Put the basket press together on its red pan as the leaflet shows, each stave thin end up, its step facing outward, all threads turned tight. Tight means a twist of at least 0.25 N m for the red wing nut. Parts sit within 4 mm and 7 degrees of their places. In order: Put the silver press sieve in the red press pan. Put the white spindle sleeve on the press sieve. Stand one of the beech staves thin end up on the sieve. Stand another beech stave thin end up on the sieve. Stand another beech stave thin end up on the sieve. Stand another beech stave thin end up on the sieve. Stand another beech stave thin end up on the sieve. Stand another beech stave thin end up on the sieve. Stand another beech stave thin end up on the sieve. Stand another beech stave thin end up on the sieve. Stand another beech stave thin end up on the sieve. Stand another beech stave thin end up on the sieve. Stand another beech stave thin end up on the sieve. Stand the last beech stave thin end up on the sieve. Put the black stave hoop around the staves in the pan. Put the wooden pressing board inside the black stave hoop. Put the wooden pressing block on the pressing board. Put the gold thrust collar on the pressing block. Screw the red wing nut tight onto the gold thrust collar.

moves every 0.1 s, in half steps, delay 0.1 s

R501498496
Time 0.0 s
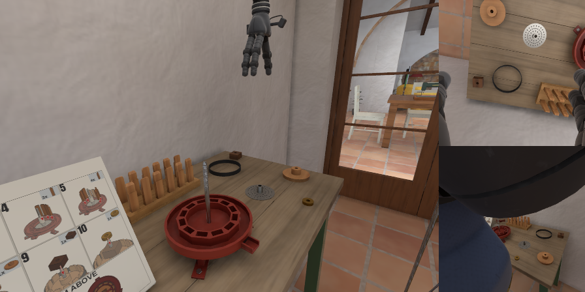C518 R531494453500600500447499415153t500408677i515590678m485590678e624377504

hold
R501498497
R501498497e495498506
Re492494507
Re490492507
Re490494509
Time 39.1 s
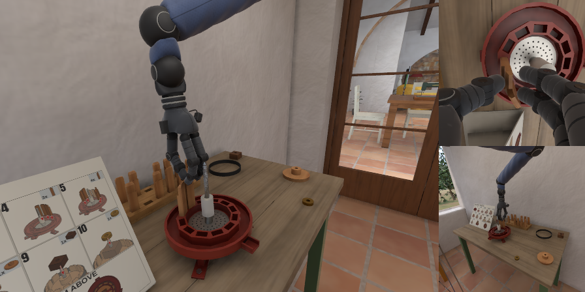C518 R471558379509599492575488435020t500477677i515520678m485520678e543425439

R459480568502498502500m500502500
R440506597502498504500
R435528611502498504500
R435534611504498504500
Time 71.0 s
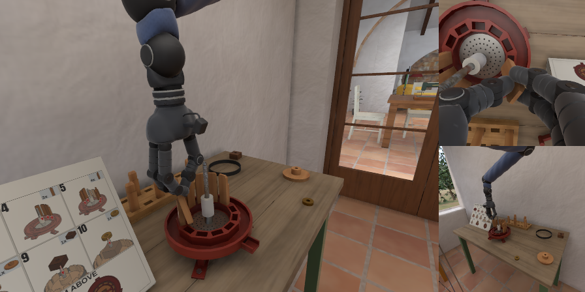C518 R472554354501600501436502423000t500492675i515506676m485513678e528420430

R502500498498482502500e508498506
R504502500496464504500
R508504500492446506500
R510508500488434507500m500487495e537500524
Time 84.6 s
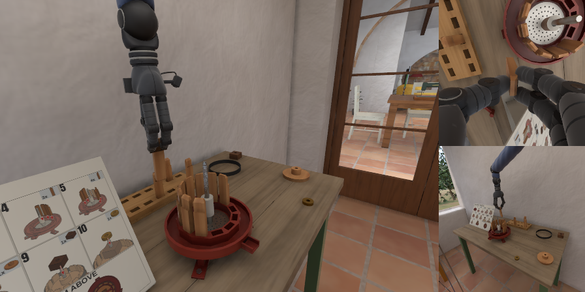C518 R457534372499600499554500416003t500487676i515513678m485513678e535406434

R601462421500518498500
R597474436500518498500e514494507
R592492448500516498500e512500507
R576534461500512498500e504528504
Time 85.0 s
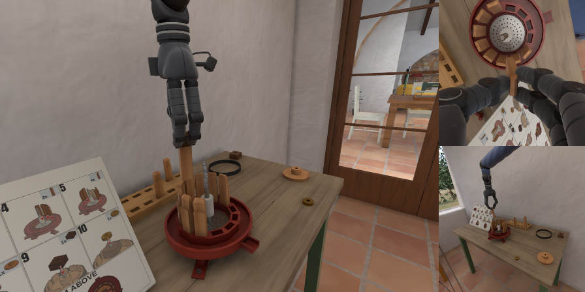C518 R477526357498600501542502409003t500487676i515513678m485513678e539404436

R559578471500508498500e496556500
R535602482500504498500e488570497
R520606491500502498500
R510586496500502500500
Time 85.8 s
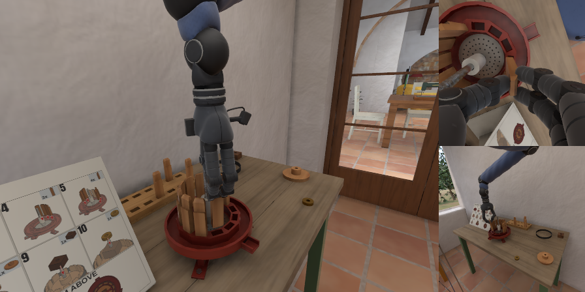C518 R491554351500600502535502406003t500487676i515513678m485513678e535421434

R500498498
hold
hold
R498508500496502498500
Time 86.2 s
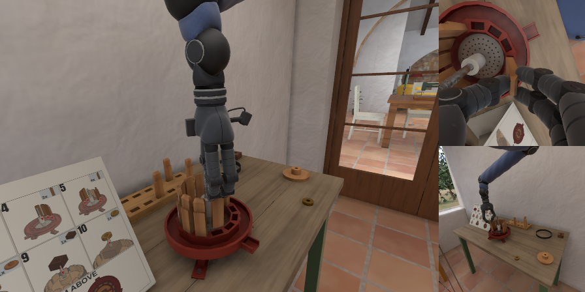C518 R491554351499600502535502406003t500487676i515513678m485513678e535421434

R496520502494506498500
R496524502494504498500
R500522500498502500500
R502520498508500504500
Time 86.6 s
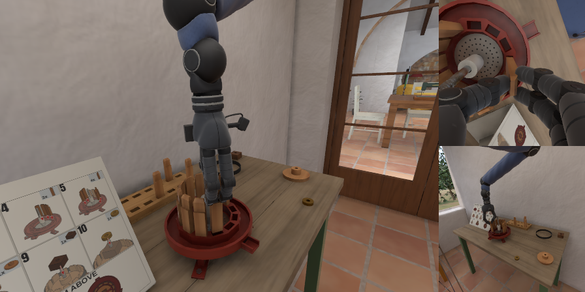C518 R490558351501600498533498406003t500487676i515513678m485513678e537424435

R502518498516500507500
R500518496522500507500
R500516498522500507500
R500510498514500505500
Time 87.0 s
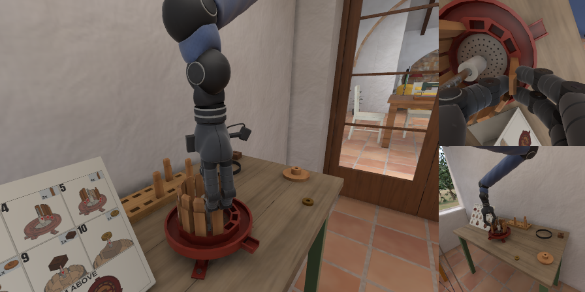C518 R489563352497600508532508406003t500488676i515513678m485512678e531427431

hold
hold
Rt500510496i500494497m500492497
R502500498t500503499i500498499m500497499
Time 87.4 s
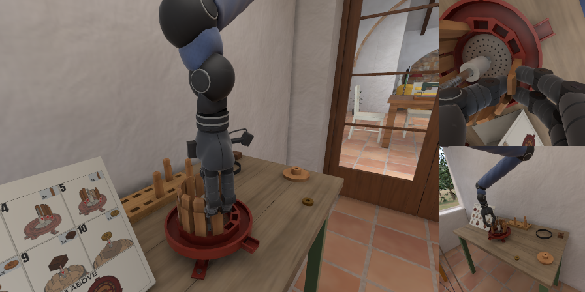C518 R489564352495599513532514406003t500487676i515513677m485511678e527428428

Rt500499500i500501500m500501500
R502496498t500498499i500502500m500503500e498492498
R502478498t500497499i500504500m500504500e502484502
R498458498t500497499i500505500m500504500e506474506
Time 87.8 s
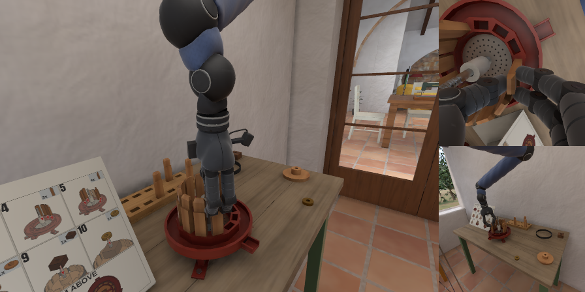C518 R489564352495599514532515406006t500485676i515514677m485513678e526427428

R488438501500498500500t500491500i500509500m500509500
R470430503500494498500t500492501i500507501m500508500
R437446513498488498500
R405472526494484496500
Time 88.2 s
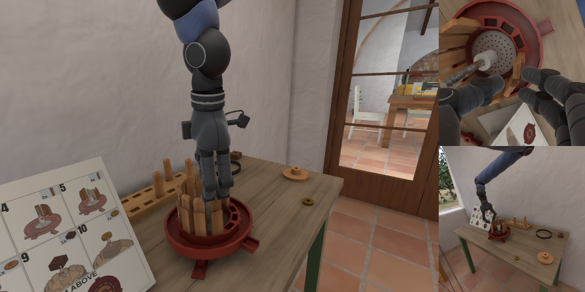C518 R488555353495599513533514407019t500479676i515521677m485519678e527419429

R394494549492480496500e510486510
R399506573492476496500t500499500
R414512592492474496500
R427514603492474496500
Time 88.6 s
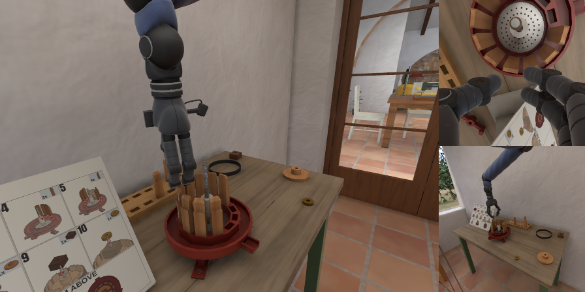C518 R465551363497600508547508412026t500475677i515524678m485523678e529416430

R435518611492476496500e519504513
R439520613494476496500
R443520609494476498500
R447522604494476496500
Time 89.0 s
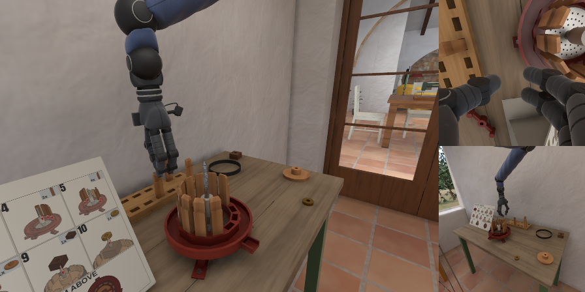C518 R450555386500600501563500422026t500475677i515524678m485523678e532416432

R450526600496478496500e471516483
R456530588498482498500e463516478
R471532559498488498500
R485532531500492500500
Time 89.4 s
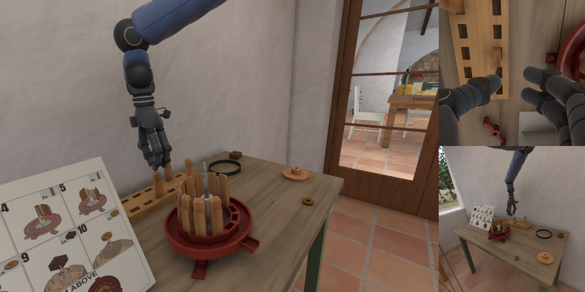C518 R439561407504600496575494434026t500475677i515524678m485523678e528419429

R494518510
R502504502
hold
hold
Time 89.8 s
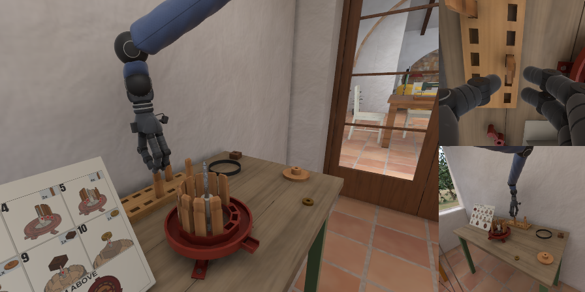C518 R437566412505600496577494436026t500475677i515524678m485523678e525421428

R502518498t500504500i500496500m500497500
R502536498t500505500i500495500m500496500
R502538498502500500500t500505500i500495500m500496500
R502524498t500505500i500495500m500496500
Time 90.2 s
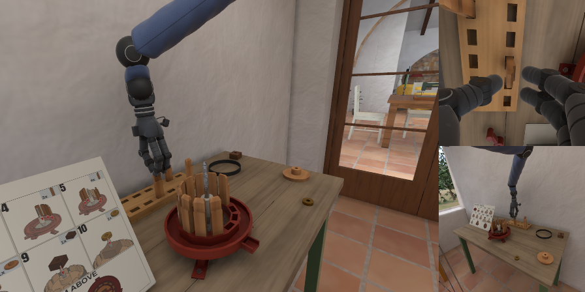C518 R437570412505600496577494436021t500478677i515521678m485521678e525424427

R504512498t500505500i500495500m500496500
R504502498t500505500i500495500m500496500
Rt500505500i500495500m500496500
R502494496t500505500i500495500m500496500
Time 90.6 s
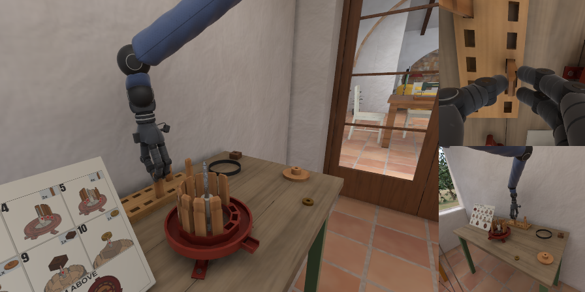C518 R437574412505600497577494436010t500484677i515515678m485516678e524427426

R500478496t500499500i500499500m500496500
R500454496t500504498i500496498m500497499
R504418496t500510495i500493496m500494497
R510392494t500515493i500490495m500492496
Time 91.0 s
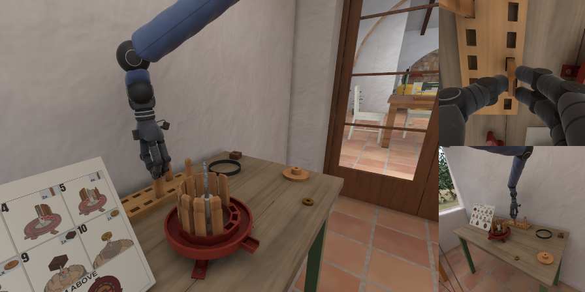C518 R437570412504600497577495436006t500485677i515513678m485514678e525424427

R521378487t500514494i500491496
R535378478500500500500m500492497e541430526
R557388467e549434528
R576402457500500500500t500512495e564448533
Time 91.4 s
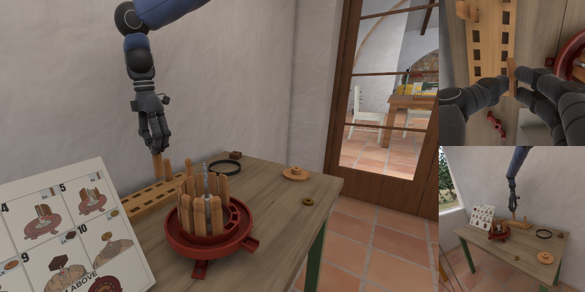C518 R442546410503600497577496436004t500487676i515512677m485514677e534410433

R594430446502500500500e566468533
R607458439e568486533
R613478435500500500500e567500531
R613492431500500500500e561508527
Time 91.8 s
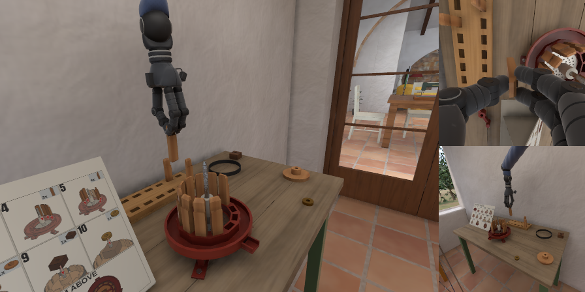C518 R460531400501600499577498436004t500487676i515512677m485514677e549401441

R611500425500500500500e549508520
R607504419500500500500e535508512
R598508410500498500500
R588514400500498500500
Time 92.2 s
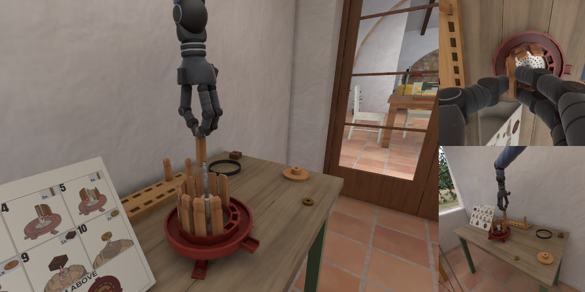C518 R483531385499600500577501436004t500487676i515512677m485514677e560402446

R563530393502500500500
R539546394e429530473
R520572415e431540473
R514588443
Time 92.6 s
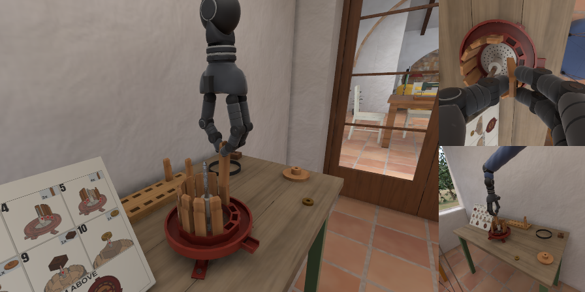C518 R497537364498600502577502436004t500487676i515512677m485514677e551407443

R511578473
R508552492498500502500
R504526498
hold
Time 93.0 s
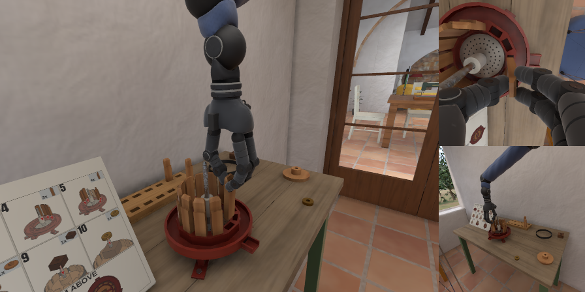C518 R498553357499600501577502436004t500487676i515512677m485514677e543417439

hold
hold
R500508498498506500500
R500518502498512500500i500491497m500491496
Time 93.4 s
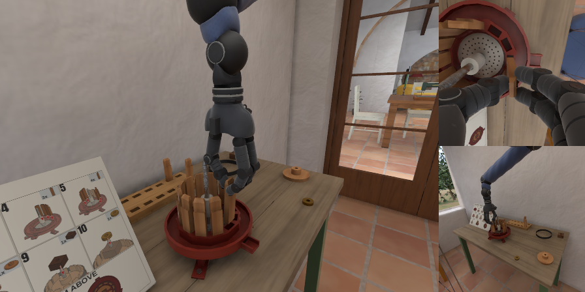C518 R498554356498600501577502436004t500487676i515512677m485514677e543418439

R502522502498508500500
R500520498500502502500e502510502
R502518496506500508500
R500516496513500513500
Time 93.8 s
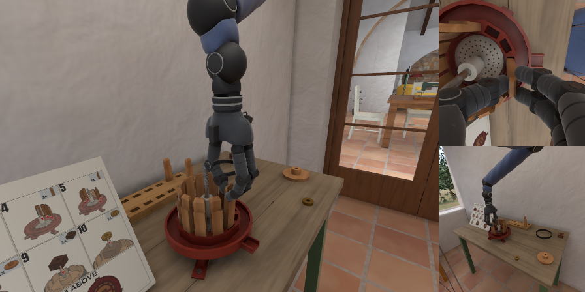C518 R498559357498600500574501432004t500487676i515512678m485514677e544421439

R500516496515500517500
R500514498515502517500
R500508500
R502502498504500504500
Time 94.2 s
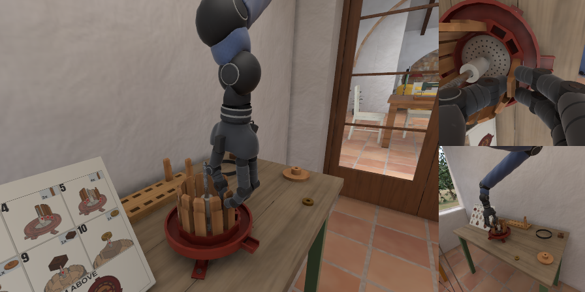C518 R498563357488599509572515433004t500486676i515512677m485513677e540424437

hold
hold
R500498498t500510496i500494498m500494498
Rt500503498i500498499m500498499
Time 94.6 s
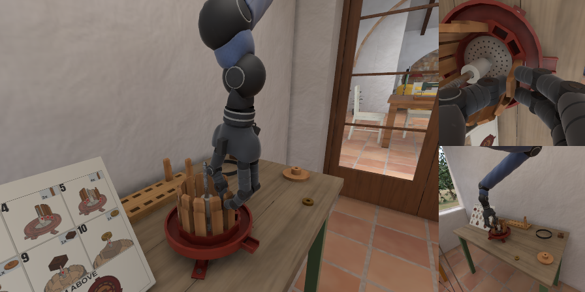C518 R498564357487599511572517433004t500486676i515512677m485513677e539425436

Rt500499500i500501500m500501500
R502494498t500498500i500502500m500502500
R502476498t500497500i500503500m500503500
R500452498t500496500i500504500m500504500
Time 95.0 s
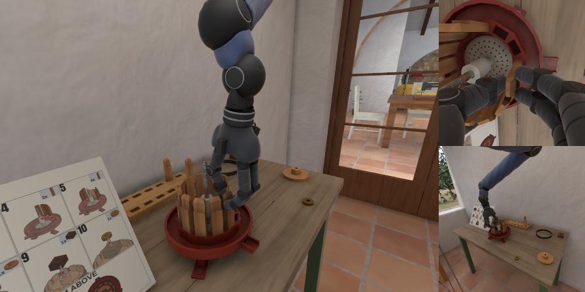C518 R498564357486598511572517433008t500484677i515513678m485515677e539425436

R500420504t500492500i500509501m500509501e521446515
R501400518m500506501
R496412546500500498500i500506500m500504501
R493444576498500494500
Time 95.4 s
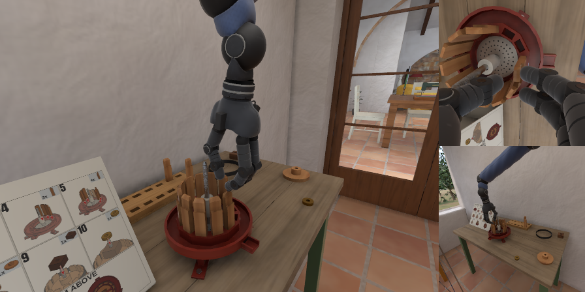C518 R497549359486598511572518433023t500476677i515521678m485522678e543415439

R483482603496498494500m500501500e600482542
R469512617496498494500m500501500
R451526616496498494500
R437528609496498494500
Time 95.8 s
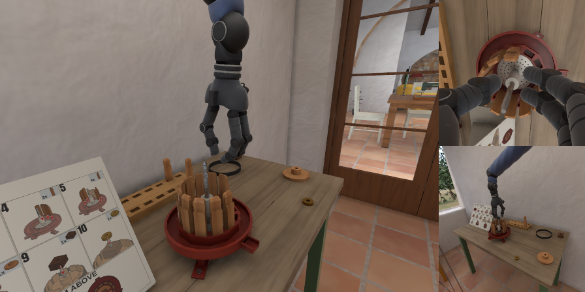C518 R494544380490599508574513434026t500475677i515523678m485523678e562410447

R424528601496498494500e500508500
R420528598496498494500e478504493
R414526596496498494500
R412526592498498496500
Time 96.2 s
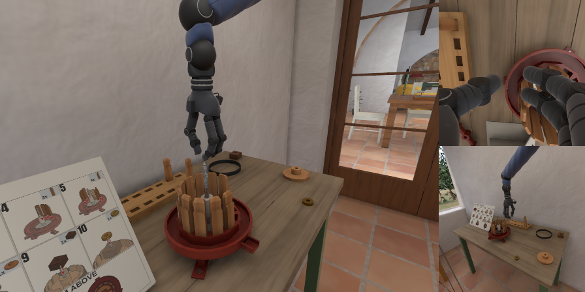C518 R478551402495600503575506434026t500475677i515523678m485523678e563412447

R412528590498498496500
R412526586498500496500e429520471
R412526584498500496500e418520462
R415524580498498496500e414528458
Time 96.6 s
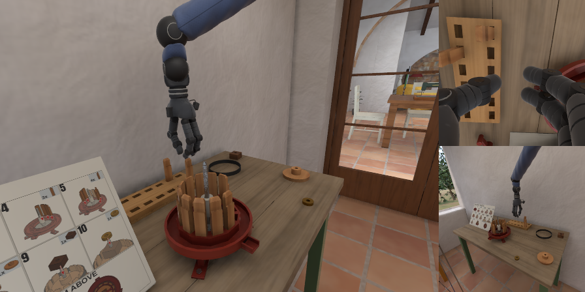C518 R459557422500600499576500435026t500475677i515524678m485523678e550415442

R421522574498498496500e416534452
R429520565500498498500e420536450
R452518544500498498500e438536457
R473512525e457528470
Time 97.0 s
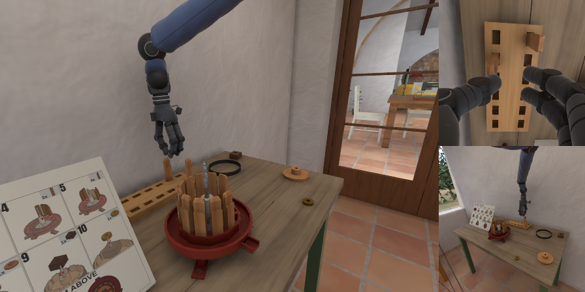C518 R442563439504600496577494436026t500475677i515524678m485523678e533420433

R490508508e477518481
hold
hold
hold
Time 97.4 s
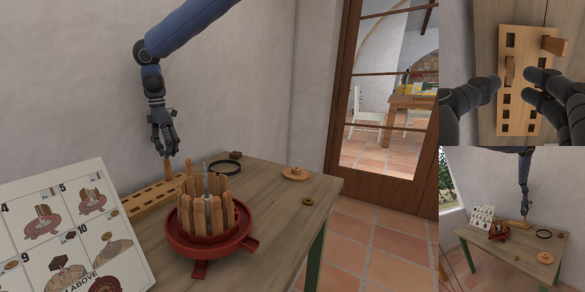C518 R438566443505600496577494437026t500475677i515524678m485523678e528423430

hold
hold
R500518496t500506500i500495500m500495500
R498538496
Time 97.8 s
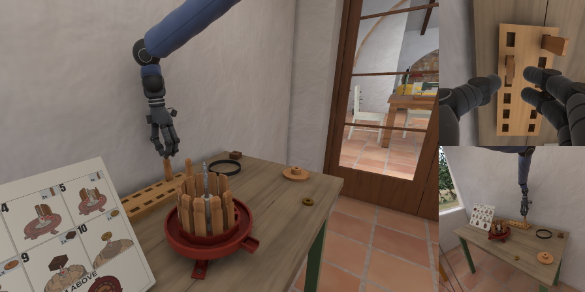C518 R438566443504600496577494437026t500475677i515524678m485523678e528423430

R500540496t500506500m500495500
R502526498t500506500i500495500m500495500
R504512498t500506500i500495500m500495500
Rt500506500i500495500m500495500
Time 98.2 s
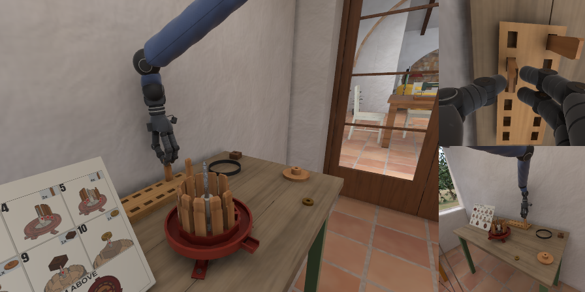C518 R438573443505600496577494437013t500482677i515518678m485518678e526428427

R502498498t500506500i500495500m500495500
R502494496t500501500i500499500m500499500
R502476496t500506497i500496498m500496498
R502450496t500511494i500492496m500492496
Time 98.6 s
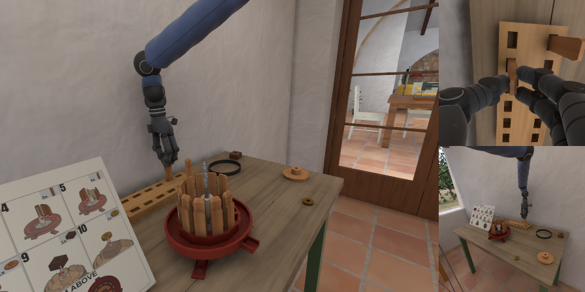C518 R438574442504600496577494437006t500486678i515515679m485515679e526428428

R506414492t500514493i500490496m500489495
R513386481500498500500
R524376461500494500500m500489496e535428526
R537382438500490500500e541428524
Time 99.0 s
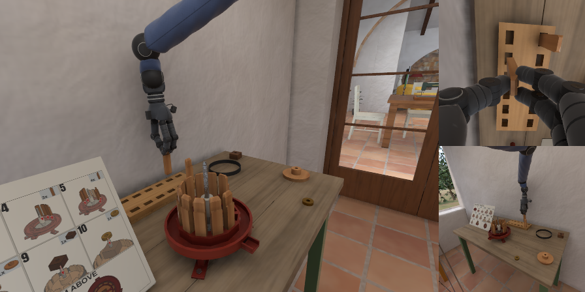C518 R439558441504600497577495437003t500488676i515514678m485514678e532418432

R550406416500486500500e543442522
R562430399500482500500e545460522
R569454389500480500500e543476520
R573466385500480500500e537482516
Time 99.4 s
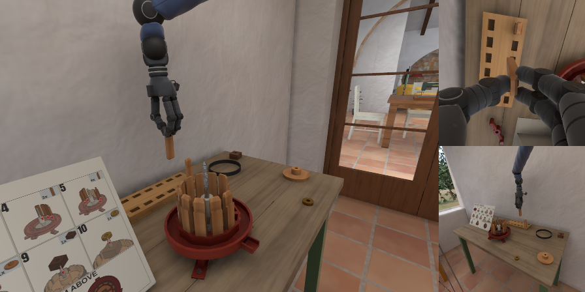C518 R449538425502600498583497445003t500488676i515514678m485514678e544404439

R581478384500480500500e531488513
R585480386500480500500
R591484390500480500500
R595488392498478500500
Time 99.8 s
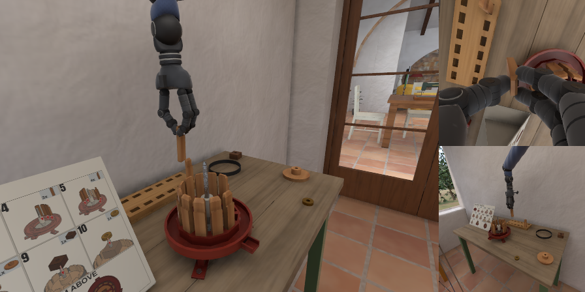C518 R465533402500600500590500457003t500488676i515514678m485514678e553400443

R600494397498478500500e527502511
R602502403500480500500e520502509
R600518405500480500500e508512506
R596540412500480500500e500532504
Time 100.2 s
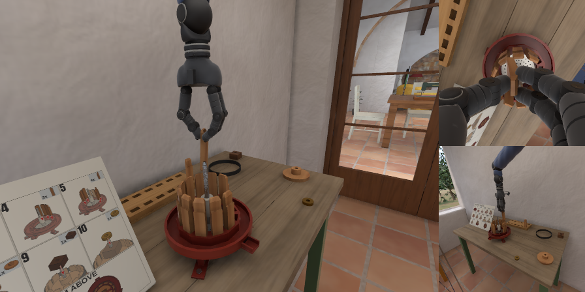C518 R485532381499600501596502472003t500488676i515514678m485514678e558400445

R577570431498486500500e488546499
R554592452498490500500e486564499
R529582473e496570502
R514560489
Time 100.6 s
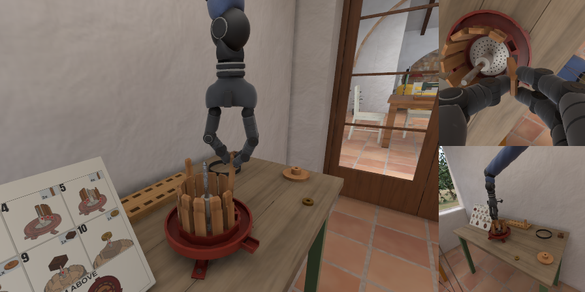C518 R501546366498600501598503483003t500488676i515514678m485514678e554408444

R504528496
R502506498
hold
Re514518505
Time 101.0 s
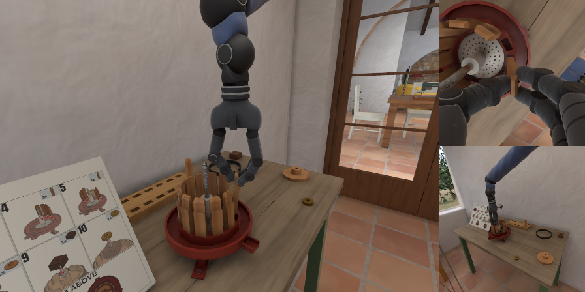C518 R503554365498600501599502483003t500488676i515514678m485514678e554416444

Re516516507
hold
hold
R498508496500506496500
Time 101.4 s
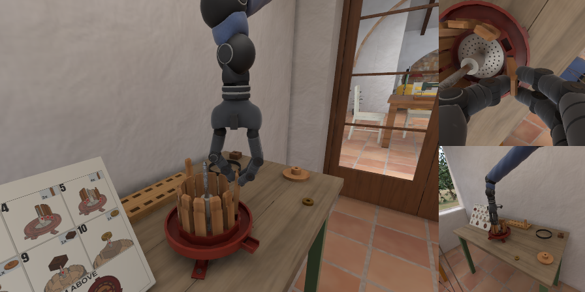C518 R503554365498600500599502483003t500488676i515514678m485514678e555417444

R496518496500512494500
R496524498
R498522500
R502518498502500508500
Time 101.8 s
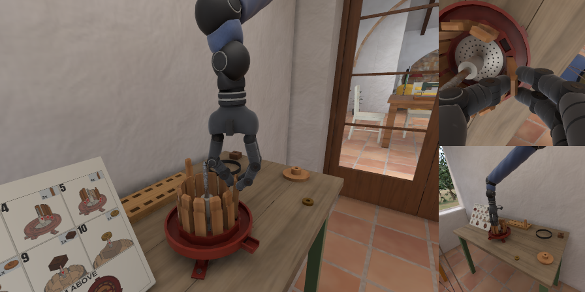C518 R502558365501600500598499478003t500488676i515514678m485514678e552419443

R502518496505500518500
R502518498505500524500
R500514498505500524500
R500508498
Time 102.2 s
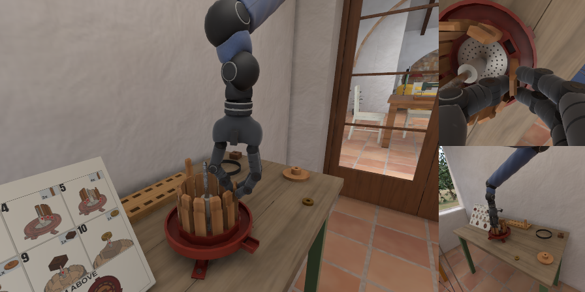C518 R501563366491600503597509478003t500488676i515513677m485514678e556424445

R500502496502500506500
R498498496
hold
Rt500510496i500493498m500492497
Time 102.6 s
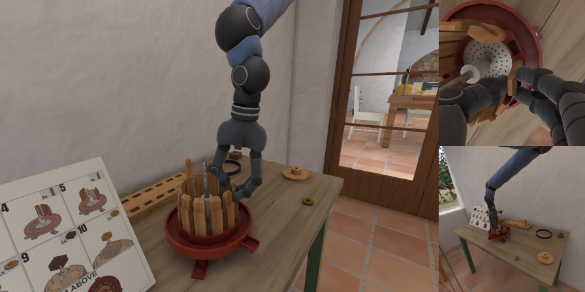C518 R501564365485599504596516478003t500488676i515513677m485514678e557425445

Rt500503499i500498499m500497499
R502500498t500499500i500501500m500501500
Rt500498500i500502500m500502500
R502494498t500498499i500504500m500504500
